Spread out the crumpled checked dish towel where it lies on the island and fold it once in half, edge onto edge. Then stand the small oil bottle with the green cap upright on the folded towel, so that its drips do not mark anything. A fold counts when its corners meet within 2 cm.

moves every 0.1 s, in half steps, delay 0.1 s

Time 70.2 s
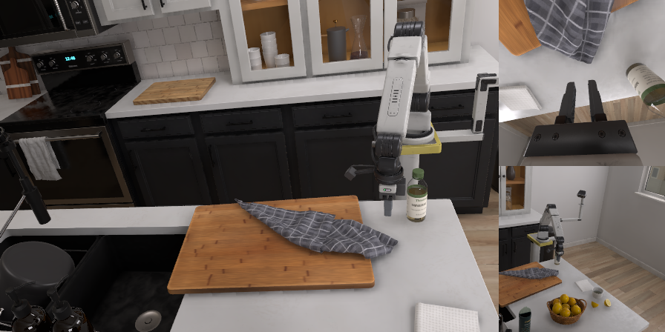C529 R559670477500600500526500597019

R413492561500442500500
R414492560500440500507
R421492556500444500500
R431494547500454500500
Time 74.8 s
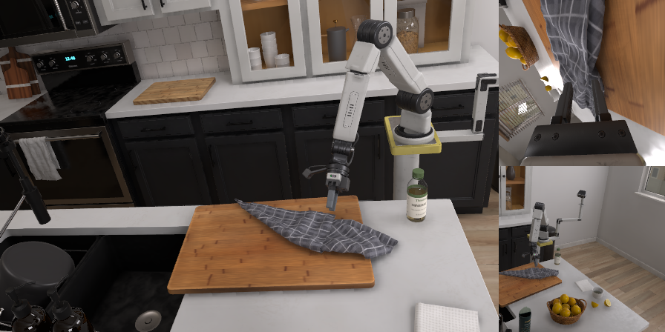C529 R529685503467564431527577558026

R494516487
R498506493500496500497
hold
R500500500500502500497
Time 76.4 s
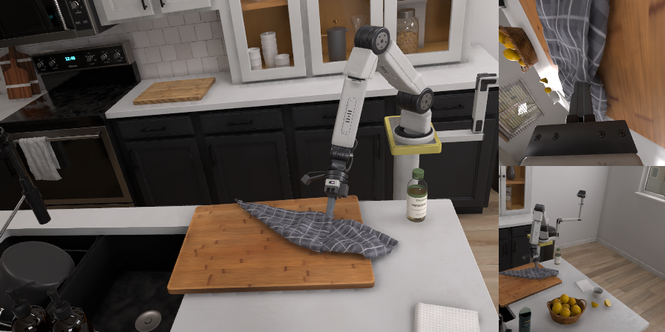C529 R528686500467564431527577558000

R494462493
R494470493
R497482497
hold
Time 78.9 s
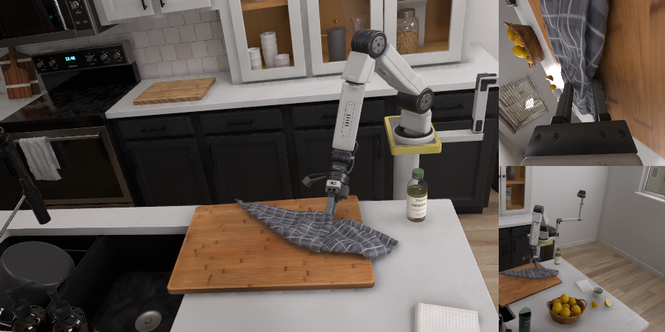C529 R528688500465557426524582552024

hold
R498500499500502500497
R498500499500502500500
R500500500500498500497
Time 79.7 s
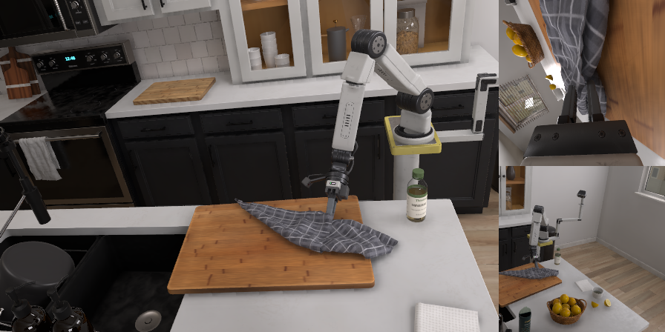C529 R528688500466557426524582552013

R500500500500500500500
R500498500500502500497
R498490499500502500500
R496480499500502500497
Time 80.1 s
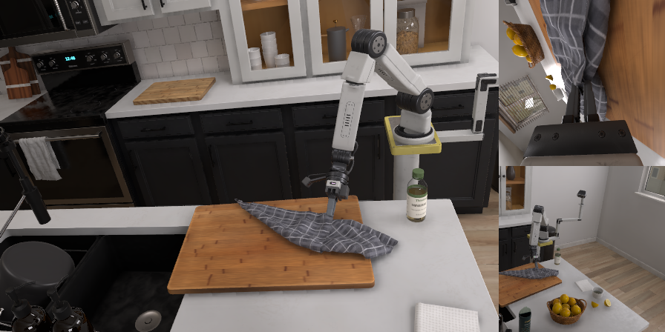C529 R528687500465557426524582552005

R497470497
R498466495
R495470496
R497478497
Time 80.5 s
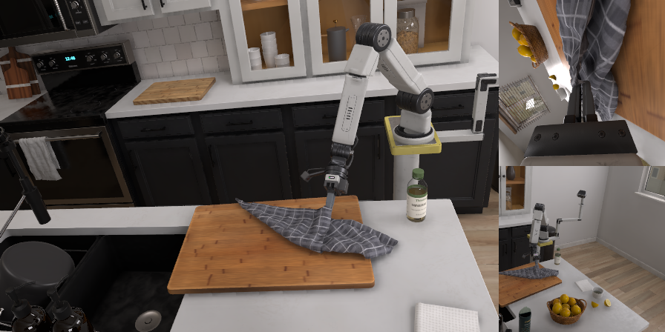C529 R527681499465557426525582552002

R498488499500500500507
hold
hold
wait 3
R493488495503502497500
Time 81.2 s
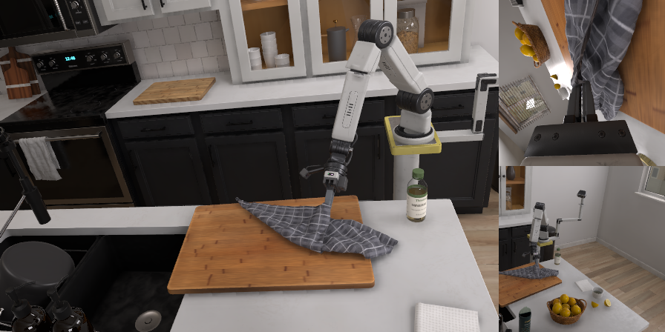C529 R527679499465557426525582552002

R485472488507506494500
R477458481509508493500
R474452478512510490500
R472454477512512490500
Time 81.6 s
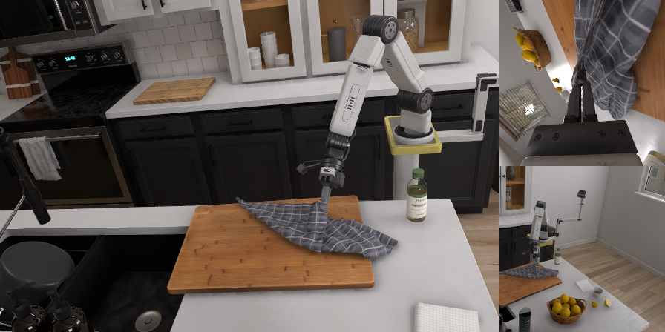C529 R523673496465563431530578555002

R475466480509512493500
R477476483505510493500
R478480485505508493500
R478480483505510493500
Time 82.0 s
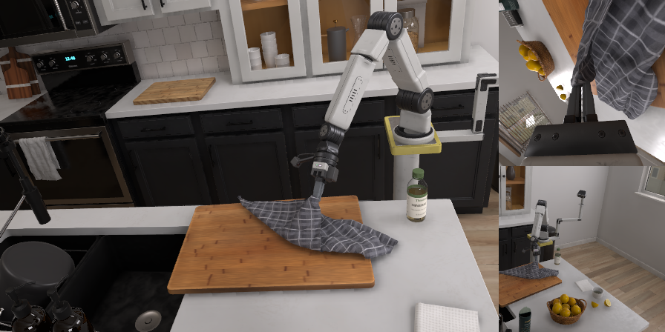C529 R517665492463570438540572557002

R480480484505510493500
R478482483503510491500
R475486482503512491500
R474490479503512493500
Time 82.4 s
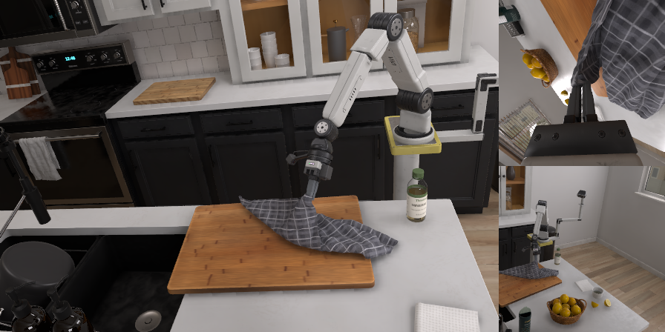C529 R513662488463574443548567556002

R474490479503512493500
R474490479503514491500
R474490479503514491500
R468494477503516491500
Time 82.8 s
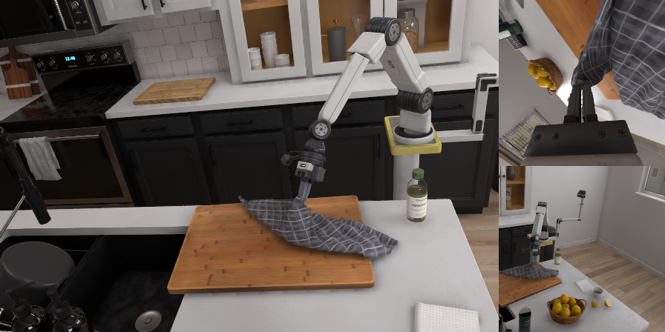C529 R507659483462577449557563552002

R458504469502520488500
R449510464502524488500
R444516460501526485500
R440530456502530484500
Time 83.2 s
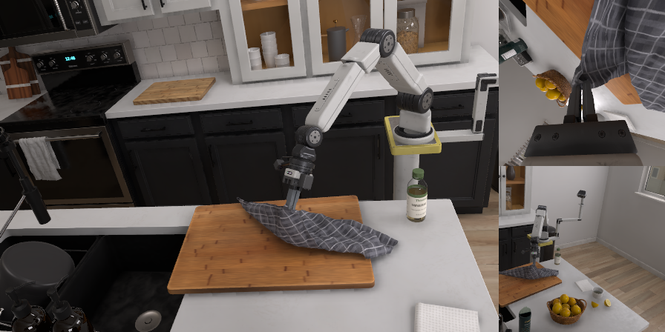C529 R498660477462581455569557545002

R436544455502532484500
R436560455499530487500
R439570458495528490500
R450574468494524493500
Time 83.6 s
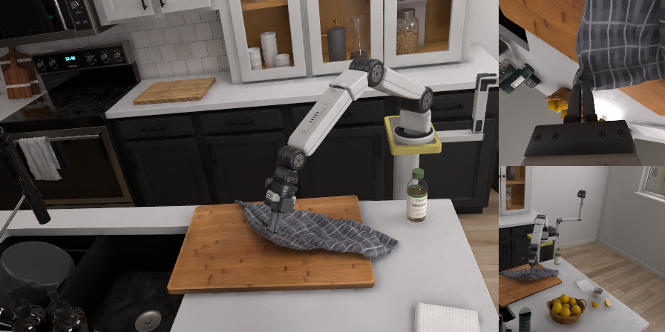C529 R483673466462586465584548526002

R462568477495520496500
R474560484495514496500
R481552487497510497500
R488544493497506497500
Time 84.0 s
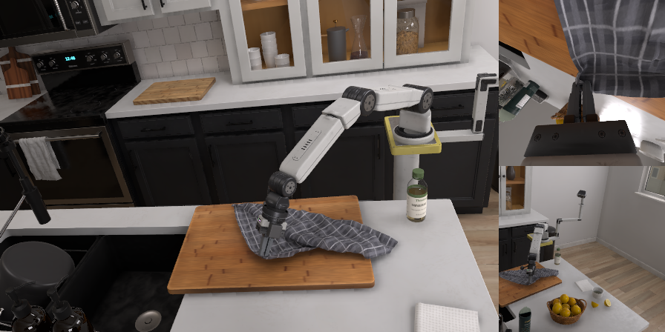C529 R477686463461586466588546515002

R491536495496504499500
R494520498498502499500
hold
R500500500
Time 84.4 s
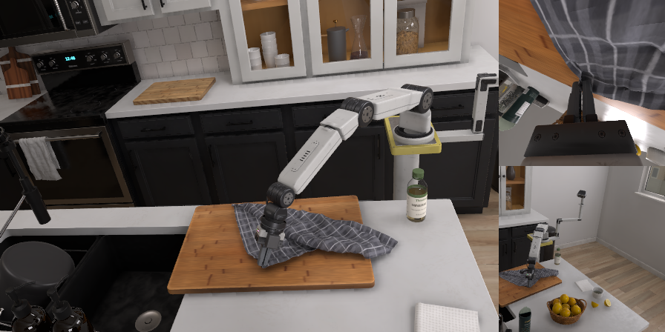C529 R475692462461586466588545512002

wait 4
R500498500500500500518
R500496500
R498492499
R496488499
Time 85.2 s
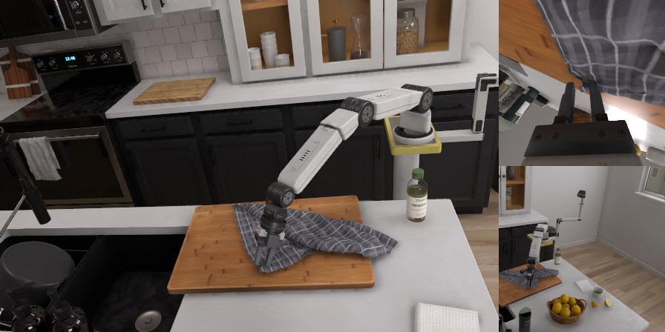C529 R475691462461586466588545513020

R494478500
R494466500
R501442503503498497500
R512424509507492494494
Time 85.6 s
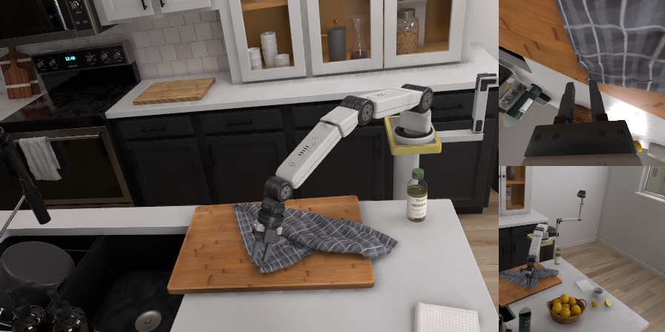C529 R475685462462586466589545513020

R534414519513482488500
R554416527520474482493
R568416530523468479500
R574418532524468477500
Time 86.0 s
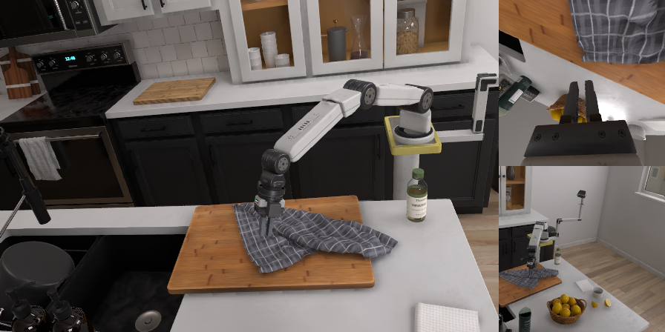C529 R485665467478594473589531534009

R573418534524468477500
R571420533523470479496
R566426529520472480500
R559436526518476481500
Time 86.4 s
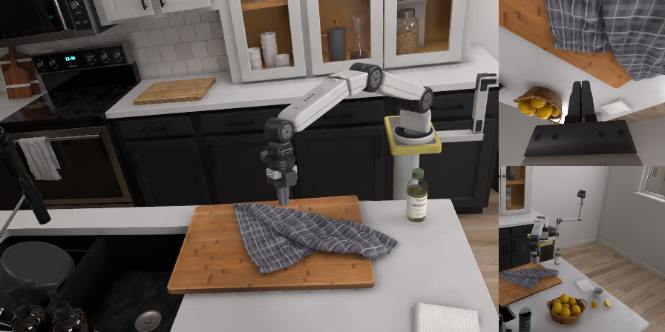C529 R500648474497599486582510556001

R542452520514482486500
R527468514510488491500
R514486507
hold
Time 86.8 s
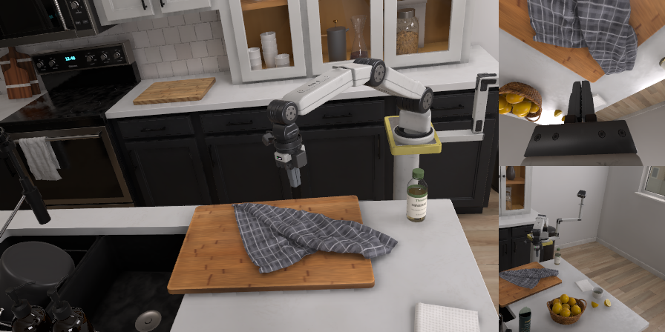C529 R506641477505600493577500564001

hold
hold
R513502500500496500500
R530504500498492499500
R552508503499488497500
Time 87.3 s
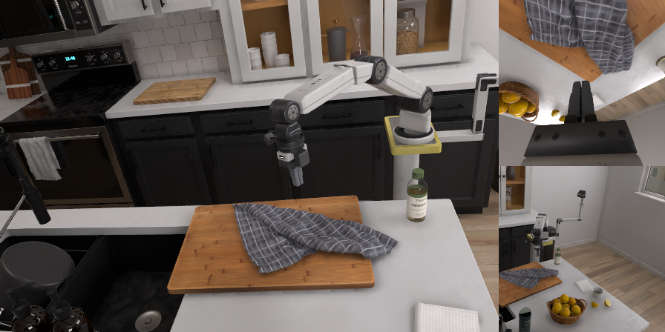C529 R508641477506600493576500565001

R569510504499486497500
R584512504497482497500
R593514503497478497500
R588514505497480497500
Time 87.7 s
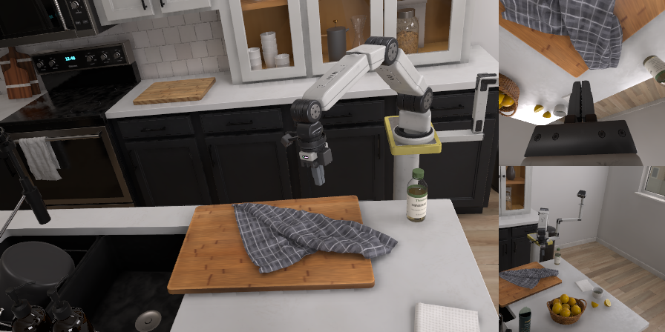C529 R526644478509599492566500575001

R575510505497484497500
R554508503499488497500
R535506503500492500500
R519502501500496500500
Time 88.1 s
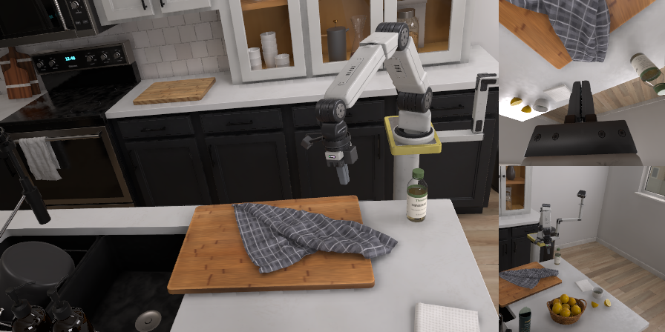C529 R538646479511599492559500581001

hold
hold
hold
R507510494502504501505
R514520486503508503508
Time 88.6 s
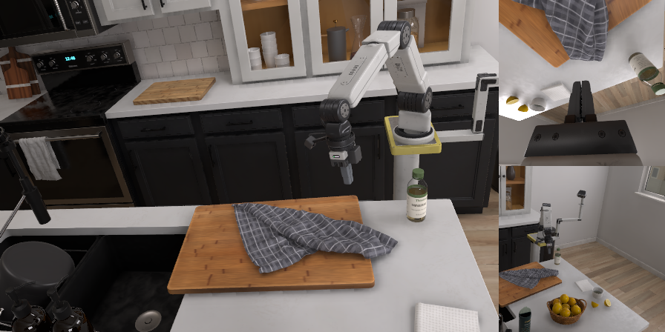C529 R540646478511599492558500581001

R524534477506514507500
R531544469510520508507
R539556459513524511500
R545564455513526511507
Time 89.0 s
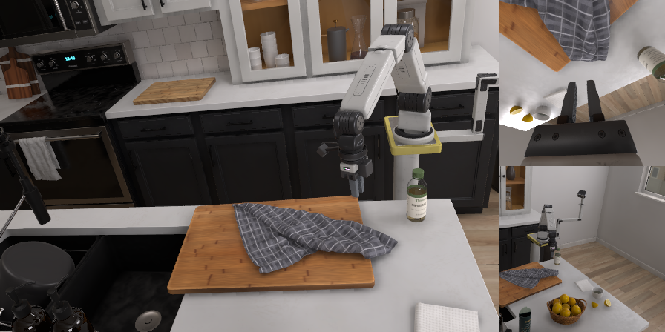C529 R545654473506600497567499574014

R547566454513528511500
R547564455512528513505
R543556460513526511500
R534548466509522510500
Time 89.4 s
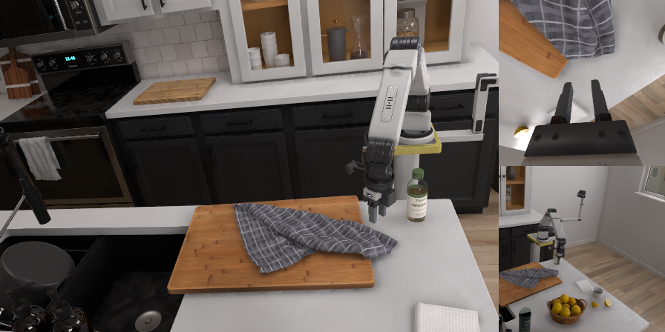C529 R555668463497600506581499559026

R524534475506516507500
R517522483505510504500
R509512493
R503504499500502500503
